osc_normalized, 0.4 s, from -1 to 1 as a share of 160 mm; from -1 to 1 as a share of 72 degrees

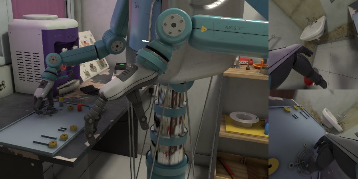R 422 -303 720, 0 0 -100, 73 68 -1, 21, tips 16 22 106, 17 72 107, 6 43 74. L 350 340 921, 0 0 -100, -100 0 0, 96, tips 15 12 123, 21 -106 124, 4 -106 125. Base. Camera 533 788 1163, -41 -86 -31, -90 43 2

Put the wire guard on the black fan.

[0.000, -0.001, -0.018, 0.000, 0.000, 0.000, 0.58, 0.000, 0.000, 0.000, 0.000, 0.000, 0.000, 0.000, 0.000, 0.000, 0.000, 0.000, 0.000, 0.000, 0.000, 0.000, -1.00, 0.000, 0.000, 0.000, 0.000, 0.000, 0.000, 0.000, 0.000, 0.000, 0.000, 0.000, 0.000]
